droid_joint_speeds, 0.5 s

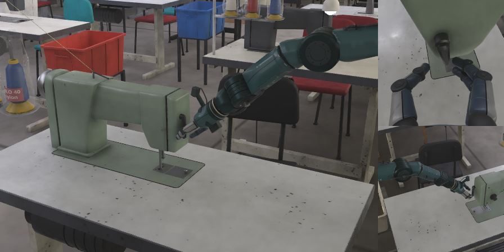R joints -61 59 93 38 114 -5 -12, 720 131 145, 73 -5 -68, -16 -98 -11, 35, tips 0 -25 122, 10 24 123, -10 25 123. Torso joints 815. Camera 90 1220 685, 46 -80 -38, -87 -49 -1

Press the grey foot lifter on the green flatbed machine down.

[-0.96, 1.03, -0.44, 0.45, -0.12, 0.01, 0.01, 0.00, 0.000, -0.072, 0.000, 0.000, 0.070, 0.001, 0.000, 0.070, 0.000, 0.000]
